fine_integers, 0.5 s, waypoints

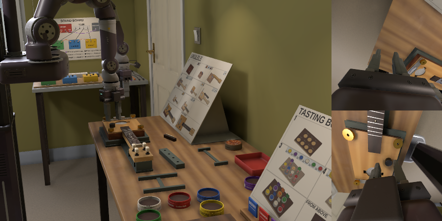R 314 -109 99, 0 0 -100, -94 -34 0, 38. L 412 177 137, 0 0 -100, 26 -96 0, 34. Base. Camera 86 -1830 549, 25 94 -24, 96 -26 -3
31351,-10920,9926,-25729,17998,33,3793,41173,17721,13724,31131,4174,13,3440,0,0,0

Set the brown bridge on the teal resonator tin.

46630,-16153,10995,-25651,18085,107,3793,41176,17697,13713,31138,4175,19,3440,-2,-4,0
